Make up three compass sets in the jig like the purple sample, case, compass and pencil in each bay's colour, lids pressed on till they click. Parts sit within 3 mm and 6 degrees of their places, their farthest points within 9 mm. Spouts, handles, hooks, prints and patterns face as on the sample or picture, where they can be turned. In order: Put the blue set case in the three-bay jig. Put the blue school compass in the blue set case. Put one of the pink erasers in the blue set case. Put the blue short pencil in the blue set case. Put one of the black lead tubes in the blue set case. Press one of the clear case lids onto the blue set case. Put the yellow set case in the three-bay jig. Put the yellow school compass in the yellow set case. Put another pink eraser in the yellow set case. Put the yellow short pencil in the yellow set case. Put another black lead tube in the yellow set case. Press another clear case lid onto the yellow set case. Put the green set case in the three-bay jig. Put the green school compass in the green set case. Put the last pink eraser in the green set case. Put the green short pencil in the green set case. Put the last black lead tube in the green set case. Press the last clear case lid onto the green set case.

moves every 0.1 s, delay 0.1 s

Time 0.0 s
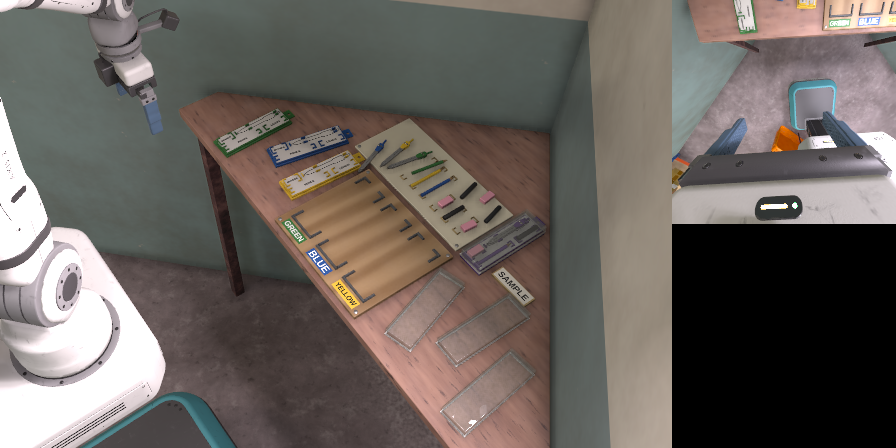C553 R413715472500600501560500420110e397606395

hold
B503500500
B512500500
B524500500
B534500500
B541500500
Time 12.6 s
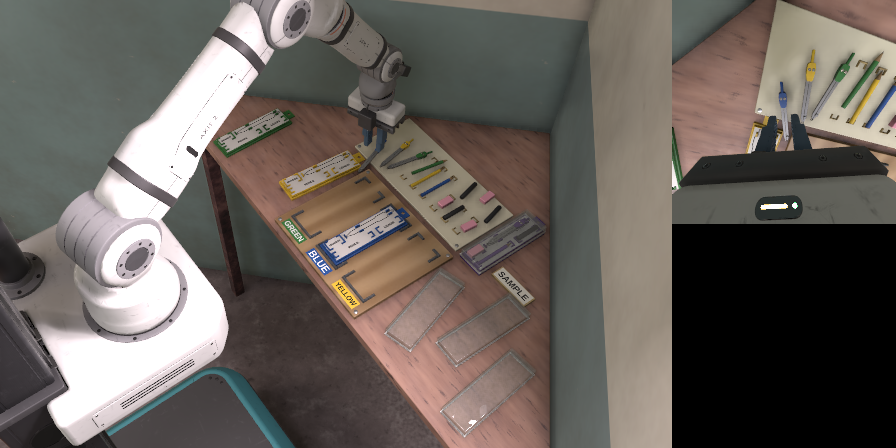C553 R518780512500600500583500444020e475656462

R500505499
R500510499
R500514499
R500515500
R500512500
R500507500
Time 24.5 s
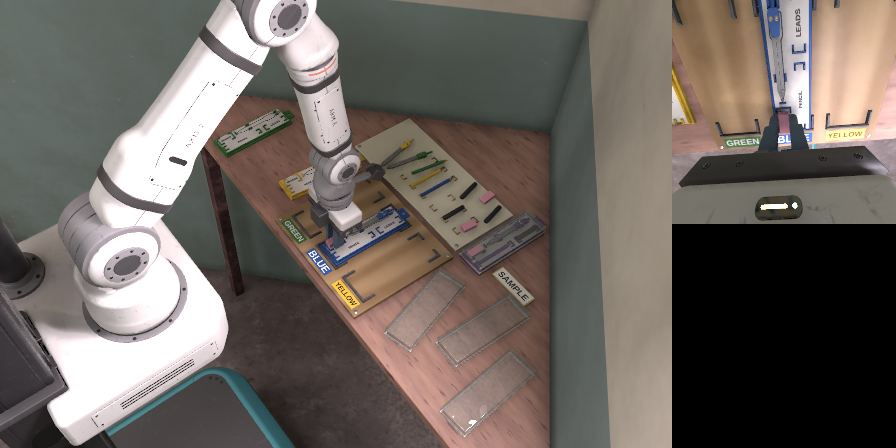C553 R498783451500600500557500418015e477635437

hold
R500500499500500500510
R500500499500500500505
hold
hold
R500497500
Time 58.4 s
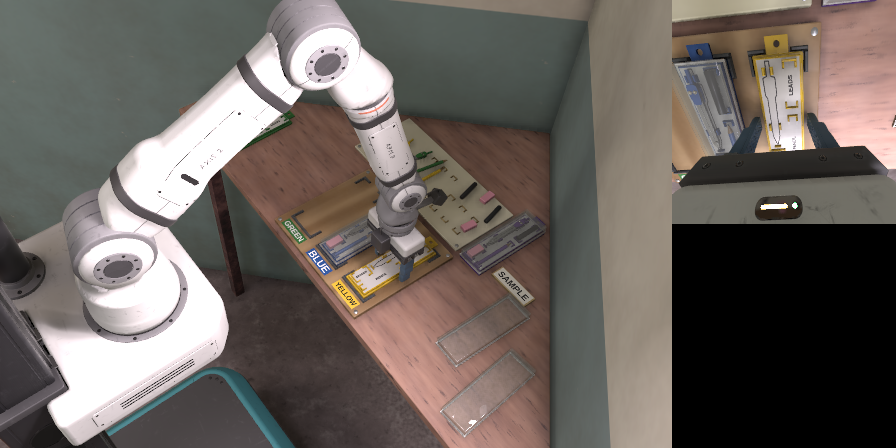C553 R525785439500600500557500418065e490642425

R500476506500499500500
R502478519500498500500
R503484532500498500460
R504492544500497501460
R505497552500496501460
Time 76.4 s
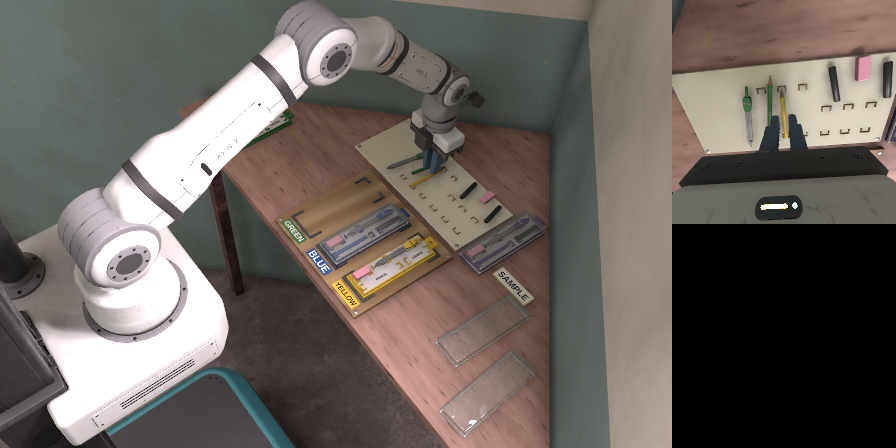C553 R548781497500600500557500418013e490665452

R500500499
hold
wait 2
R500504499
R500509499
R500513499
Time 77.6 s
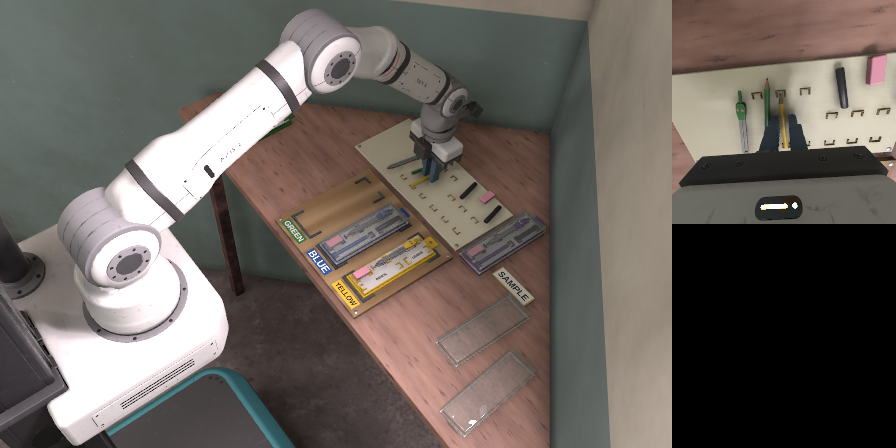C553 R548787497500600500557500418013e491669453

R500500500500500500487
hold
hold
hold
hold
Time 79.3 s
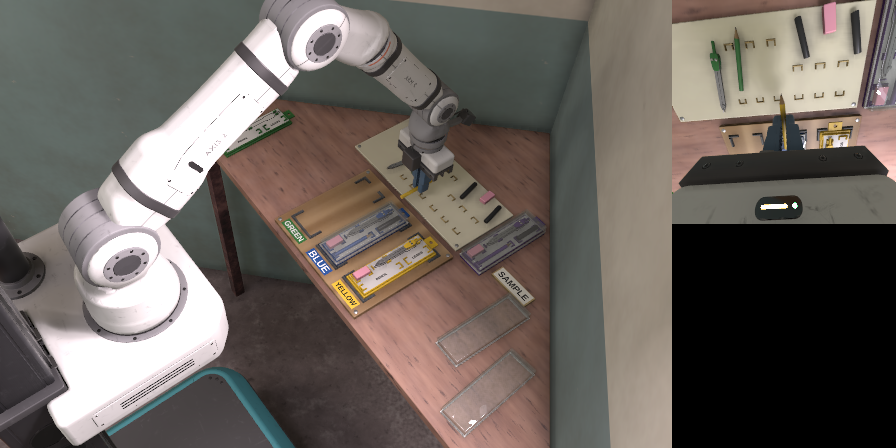C553 R540775476500600500557500418006e487648441

R479500451
R479500451
R479500451
R479502452
R480505454
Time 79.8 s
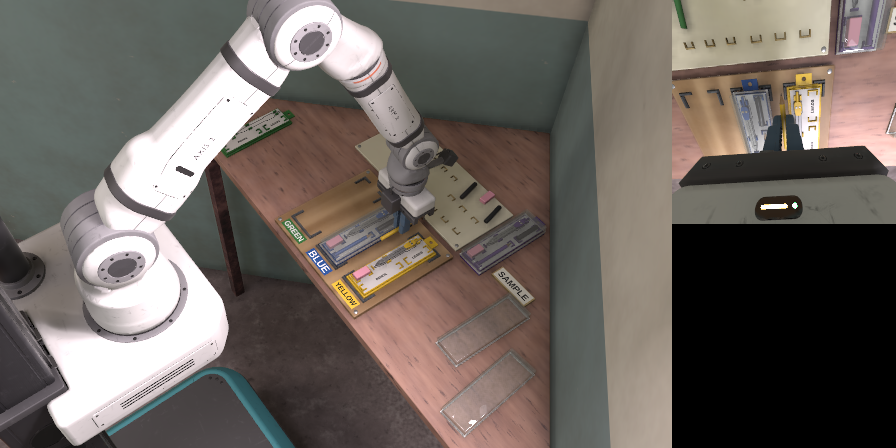C553 R529775451500600500557500418006e484638429

R483508462500500500500
R488510471
R492510482
R496508490
R498504496
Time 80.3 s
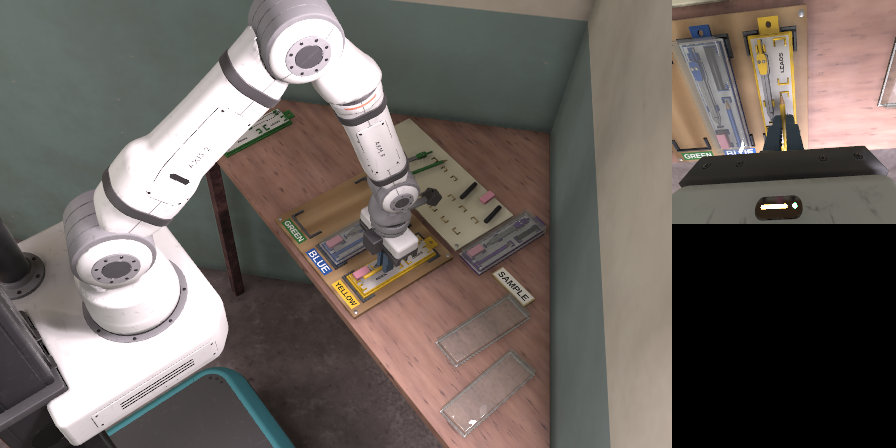C553 R521779433500600501557500418006e486636420

hold
hold
hold
hold
R500503500
R500506500
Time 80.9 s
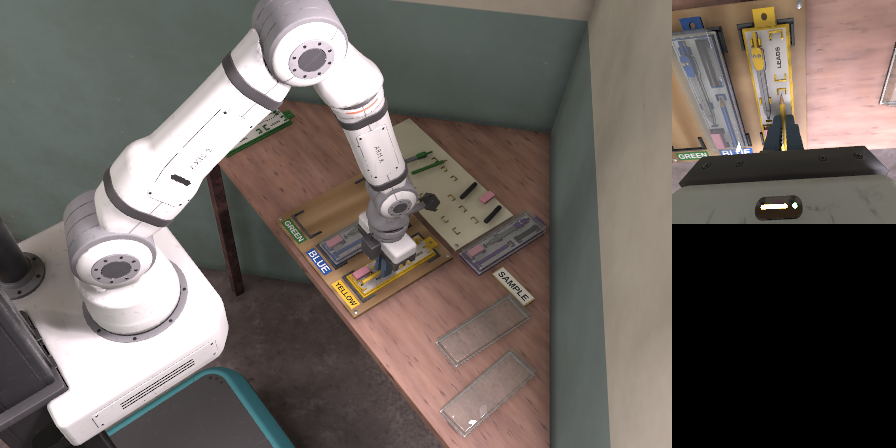C553 R520780432500600500557500418006e487636420

R500507500
R500506500
R500505500
R500504500
hold
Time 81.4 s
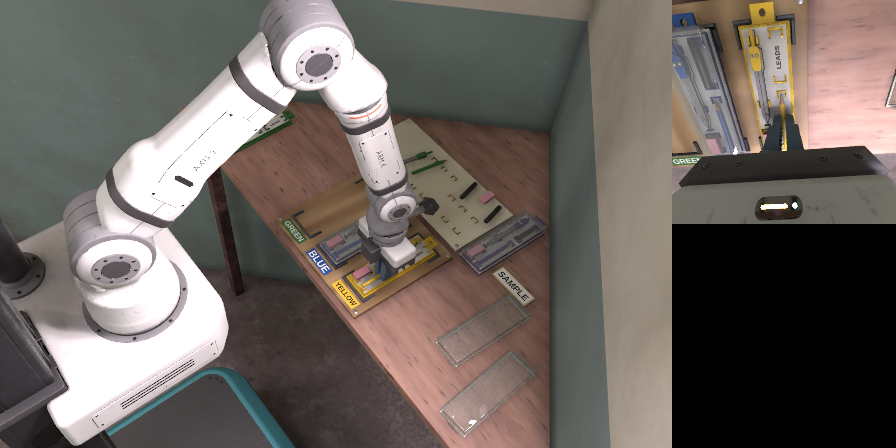C553 R521784432500600500557500418006e489638421

hold
hold
R500500500500500500510
R500500500500500500507
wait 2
R500497499
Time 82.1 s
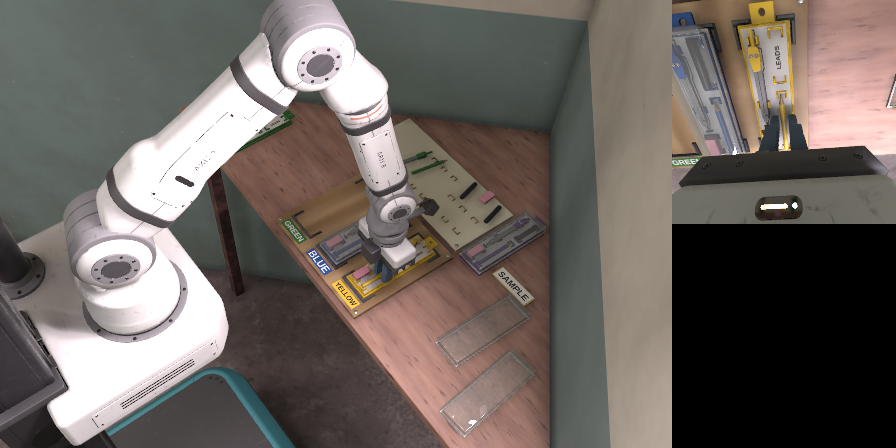C553 R521784432500600500557500418013e489639421

R500493499
R501487500
R502482502500499500500
R509482506
R518485513500498500500
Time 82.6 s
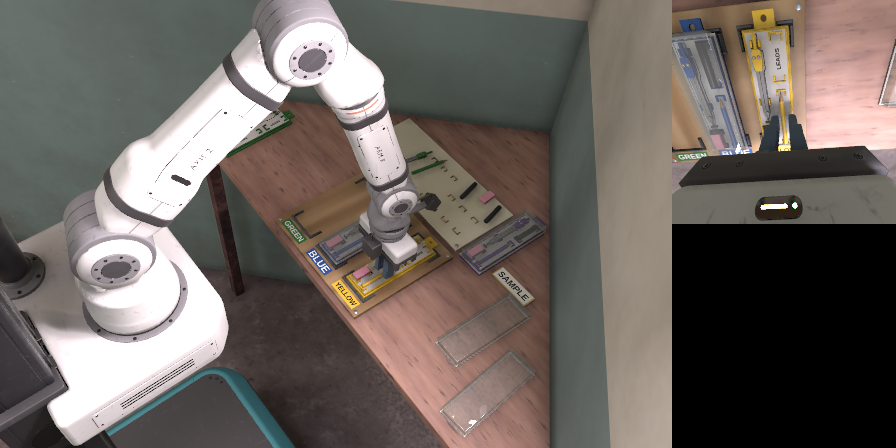C553 R521779432500600500557500418013e486636420

R529491519500497500506
R537496525500495500500
R542500528500495500500
R544500530500495500500
R545500530500495500500
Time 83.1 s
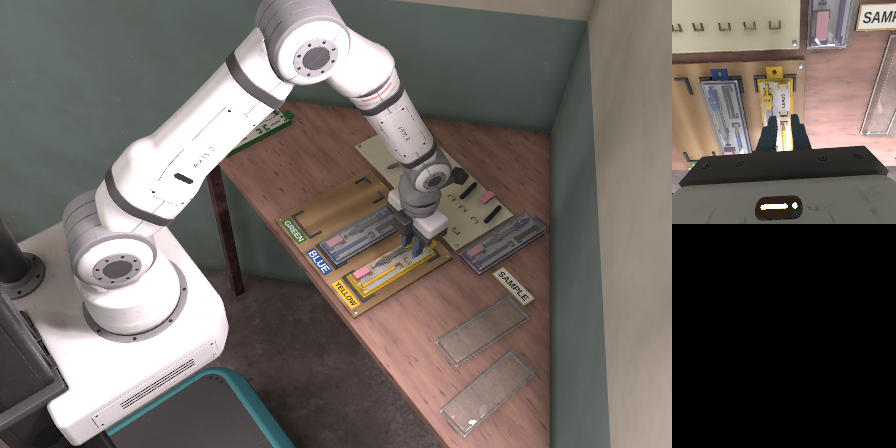C553 R536775442500600500562500422019e488639424

R545500530500495500500
R544501530500495499500
R544501529501495499500
R543502529501495499500
R543504528500495500500
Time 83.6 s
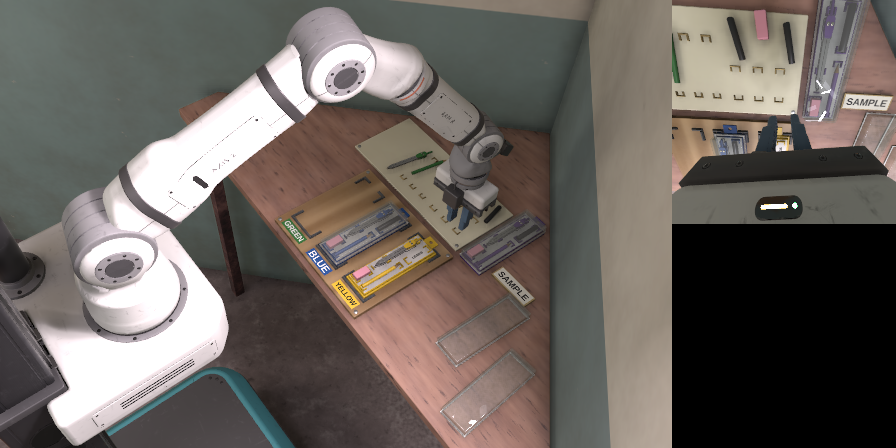C553 R559775458500600500569500428019e497654431

R538507526500495500500
R531511521501496499500
R521511514501498499500
R512508507500499499500
R506504503
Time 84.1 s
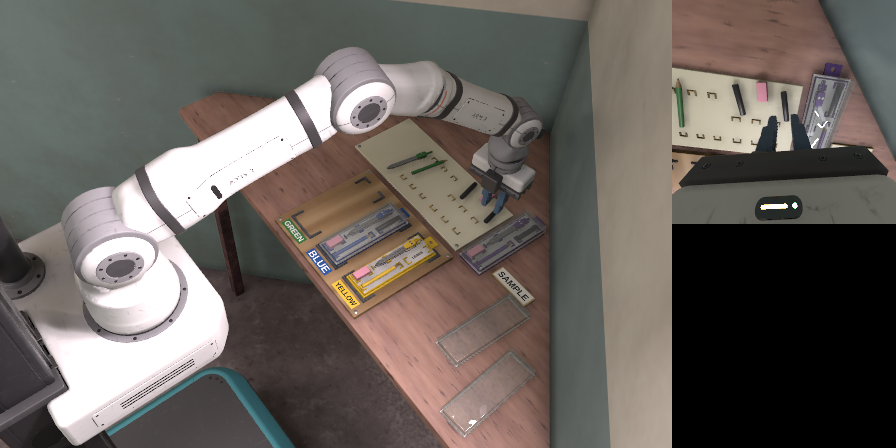C553 R577779470499600500574500433019e504674436

R502502501
R501501501
hold
hold
hold
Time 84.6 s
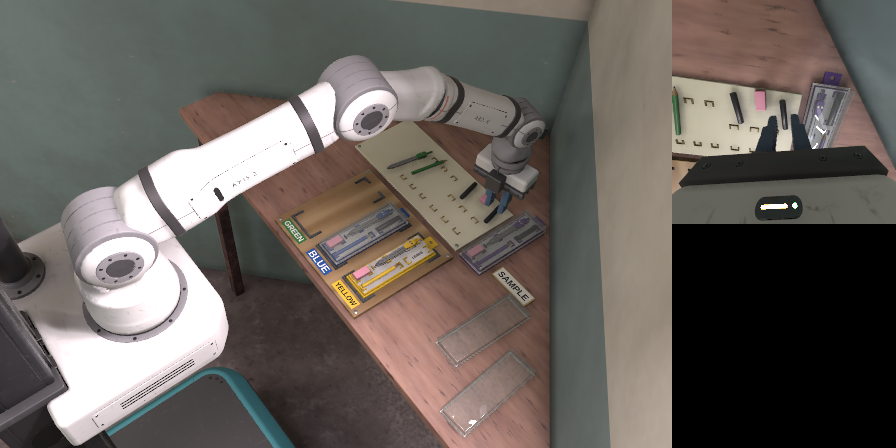C553 R578781471500600500575500433019e505677437

R500504499
R499508499500499500500
R499512499
R500513500
R500511500
R500507500
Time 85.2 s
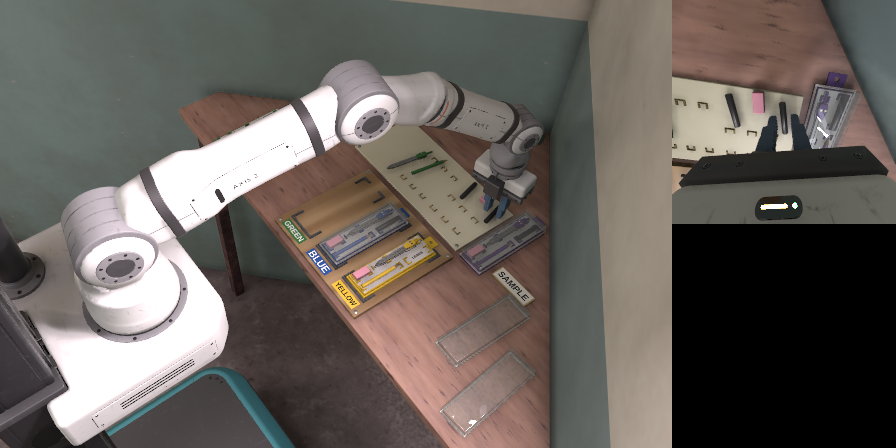C553 R578785471500600500575500434019e505680437

hold
hold
R500500500500500500488
hold
hold
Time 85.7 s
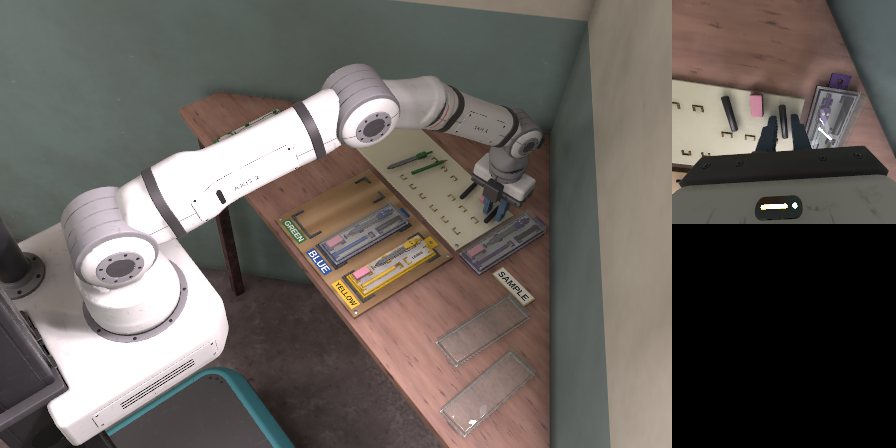C553 R578787471500600500575500434019e506681437

hold
hold
R499500500500500500497
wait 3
R500494500
R500487499
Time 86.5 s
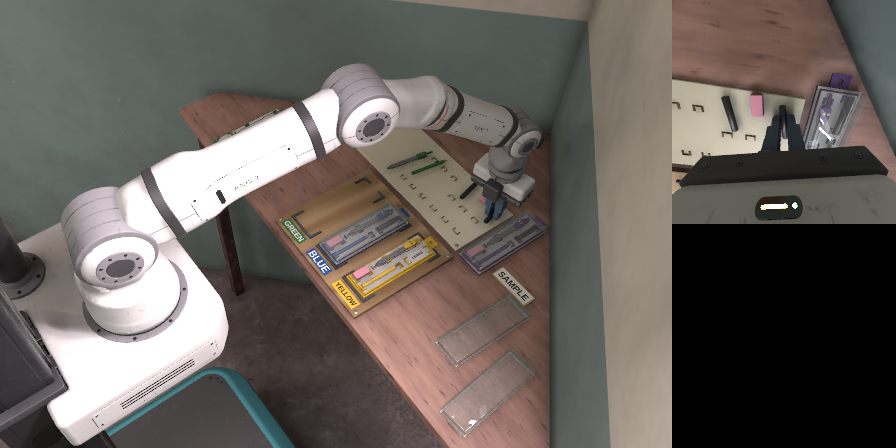C553 R578787471500600500575500434009e506681437

R499478498
R495474496500501500500
R486477491500502500500
R476483485500504500500
R465490477500506500500
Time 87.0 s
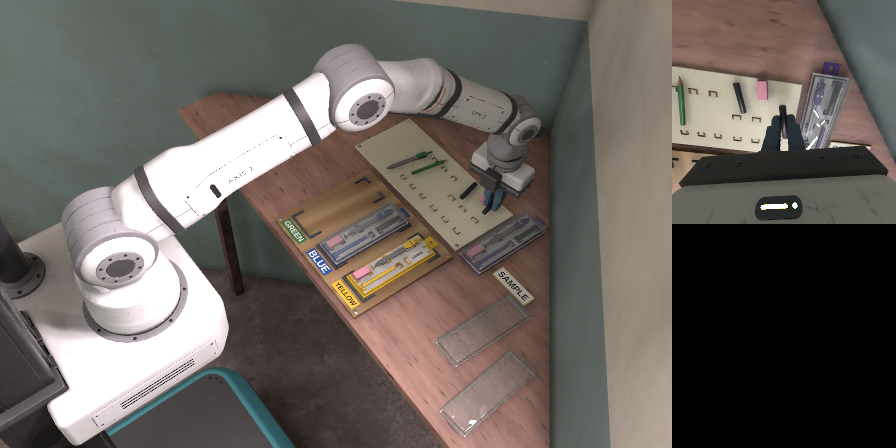C553 R574777468500600500574500433009e503671436

R458495472500507500500
R454499470500508500500
R454500470500508501500
R455502471500508501500
R458504472500507501500
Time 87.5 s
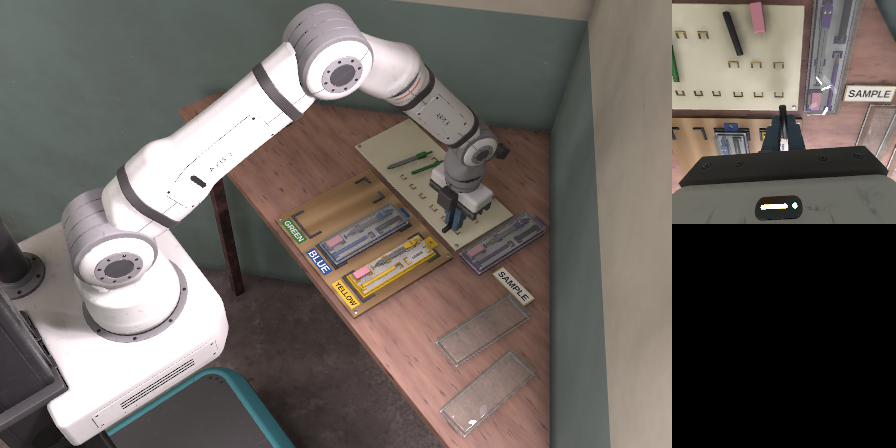C553 R553775454500600500564500423009e495650429

R464508476500506500500
R472510482500504500500
R483510489499503501500
R491507494
hold
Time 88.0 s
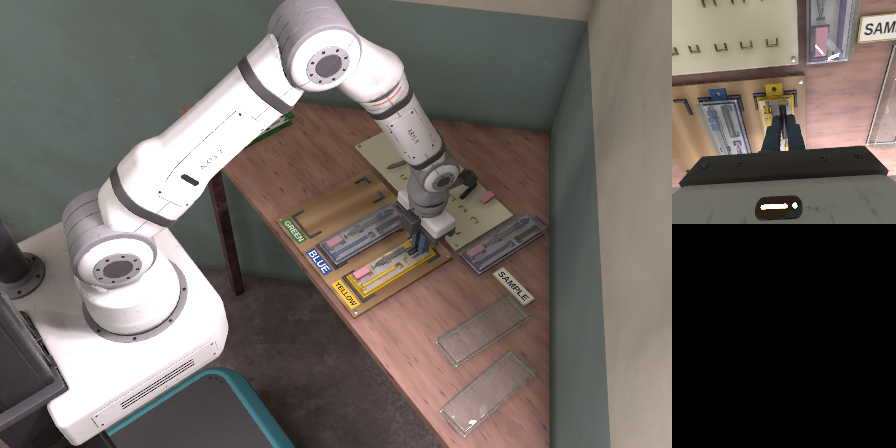C553 R538779444500600500557500418009e491643425

R499501499500500500500
hold
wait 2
R500503500
R501506500
R501507500
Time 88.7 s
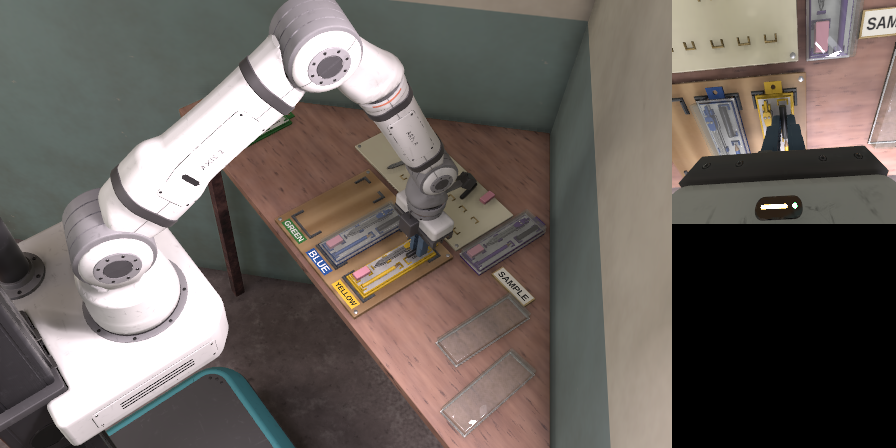C553 R538780444500600500557500418009e491644425

R500506500
R499504500
R500503500
R500502500
hold
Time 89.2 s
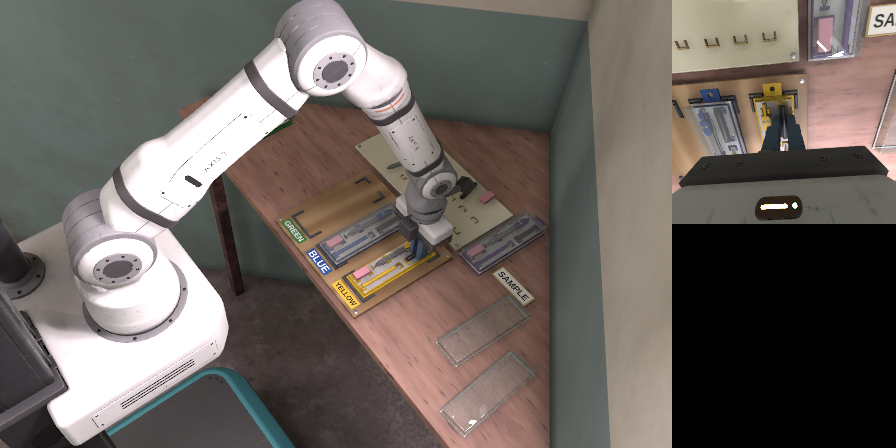C553 R538783444500600500557500418009e493646426

hold
R500500500500500500505
hold
hold
hold
R500497500
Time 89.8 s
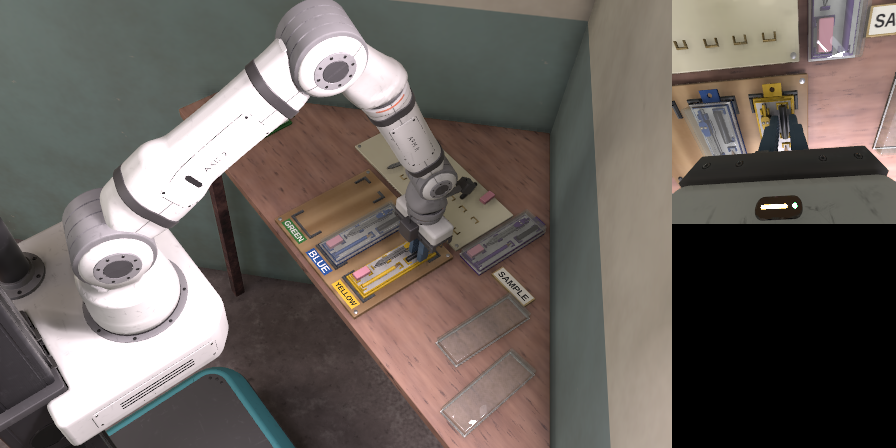C553 R538784444500600500557500418014e493646426

R500493500
R500488499
R501483497
R504483490
R509485480
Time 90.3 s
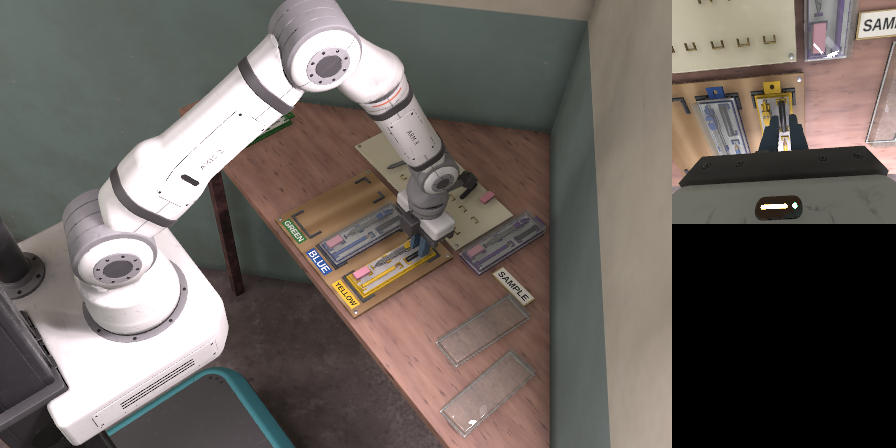C553 R538778443500600500557500418014e491643425

R515491468500501500540
R519496459500501500540
R521499453500500500540
R523500452500500500540
R523501452500501500535
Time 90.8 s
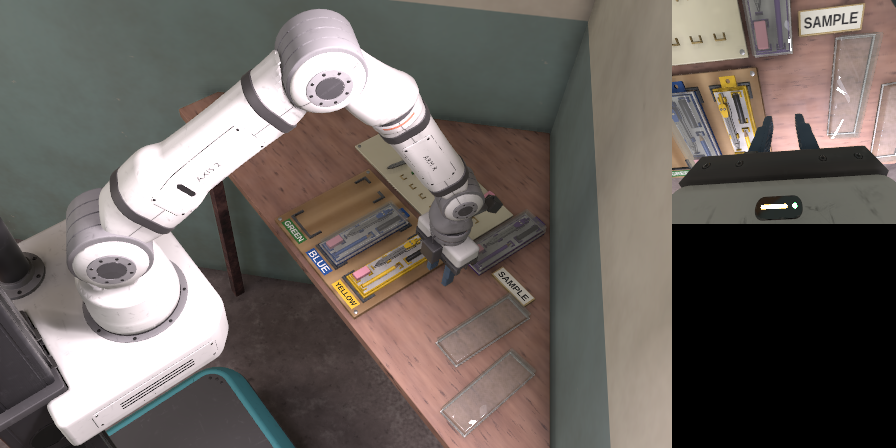C553 R547775424500600500557500418036e493641414

R521504453
R519507458
R516509466
R511509477
R506507487
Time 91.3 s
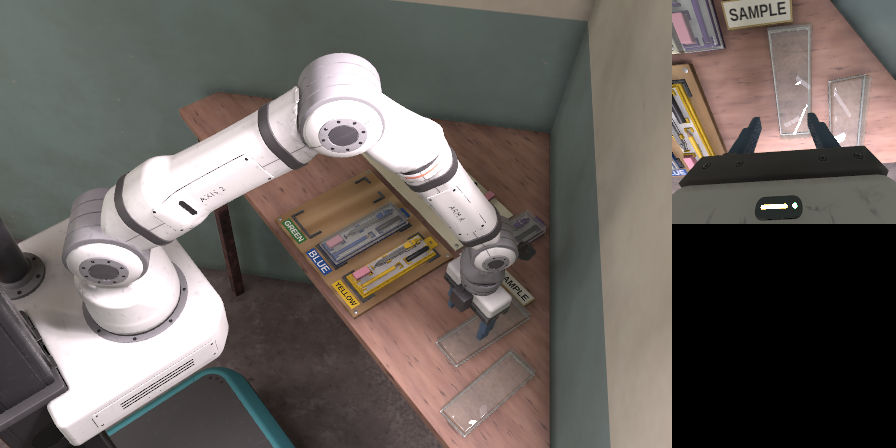C553 R557778402500600500556501417067e499646400

R502505494
hold
hold
hold
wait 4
R505500503
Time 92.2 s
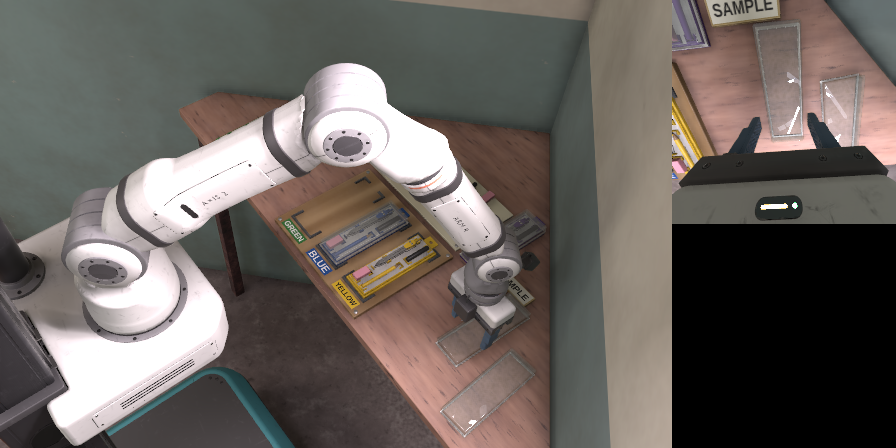C553 R558780400500600500556500417067e500648398

R510501506
R515505510
R517510511
R514514509
R507516504
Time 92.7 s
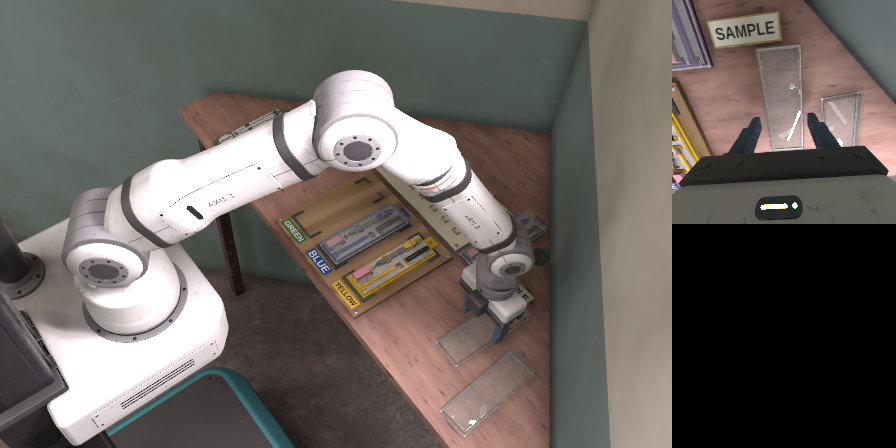C553 R564782404500600500556500417067e503653400

R502513501
R500508500
R500504500
hold
hold
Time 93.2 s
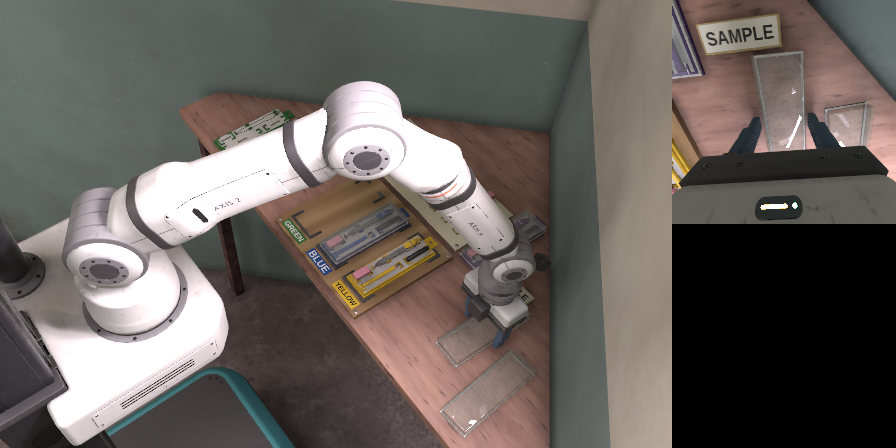C553 R565788405500600500556500417067e506658401

R500499500500500500482
hold
hold
hold
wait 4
R500494500
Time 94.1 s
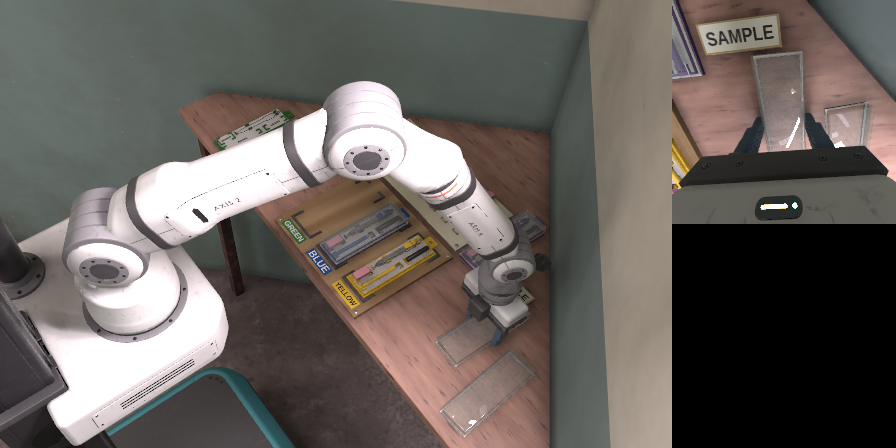C553 R565787405500600500556500417057e506658401

R500486500
R498478501
R495474504
R486477512
R476482521
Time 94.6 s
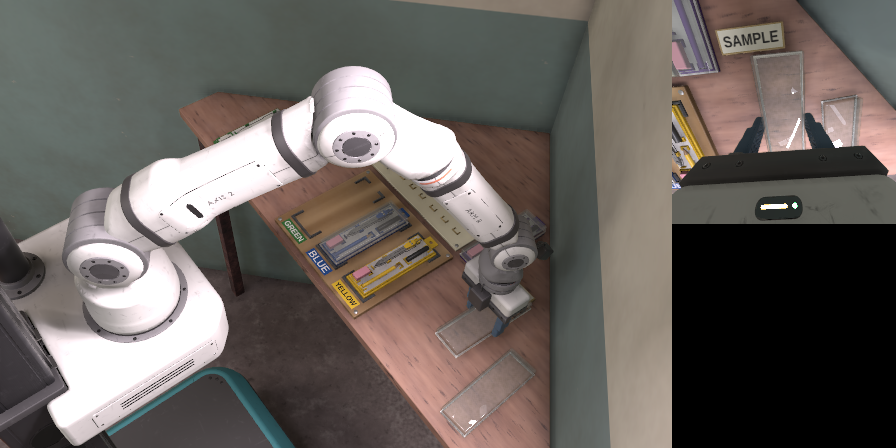C553 R564778406500600500556500417057e503652401

R465490529
R460495534
R457499537500499500500
R456500537
R456501536
